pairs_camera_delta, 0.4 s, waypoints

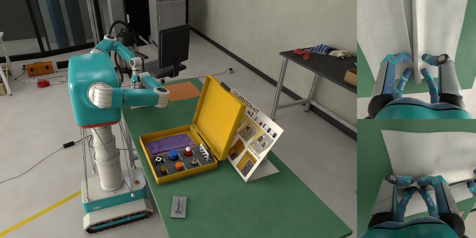R -248 -114 1857, -13 69 71, 46 -59 66, 14, tips 0 -15 119, 11 0 118, 0 12 118, -9 0 117. L -299 -204 1981, 2 94 34, -44 32 -84, 35, tips 0 23 123, 24 0 123, 0 -25 122, -24 0 123. Base. Camera 952, -1 -83 -56

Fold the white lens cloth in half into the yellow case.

R: position x=+0 y=+5 z=-1 grip=-14 thumb thumb_x=+0 thumb_y=+9 thumb_z=-4 index index_x=-14 index_y=+0 index_z=-7 middle middle_x=+0 middle_y=-14 middle_z=-7 ring ring_x=+13 ring_y=+0 ring_z=-6 | L: position x=-4 y=+1 z=+3 rotation rx=-0.3 ry=-0.3 rz=+0.3 grip=-10 thumb thumb_x=+0 thumb_y=-5 thumb_z=+0 index index_x=-5 index_y=+0 index_z=+0 middle middle_x=+0 middle_y=+6 middle_z=+1 ring ring_x=+6 ring_y=+0 ring_z=+0 | base forward=+0 left=+0 turn_left=+0.0
